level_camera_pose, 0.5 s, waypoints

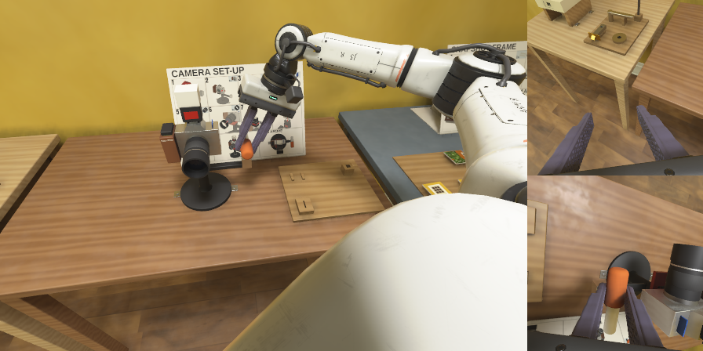R -44 386 511, -40 92 -5, -90 -40 -14, 29. L -572 364 34, -47 74 48, 72 0 70, 69. Base. Head -44 44. Camera 556, 0 69 72, 100 0 0
R489596378460592495410460486029 L357591258453574548572500570069 B500500500 E500500

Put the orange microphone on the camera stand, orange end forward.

R489602378460591495410460486023 L357591258454575548572500570069
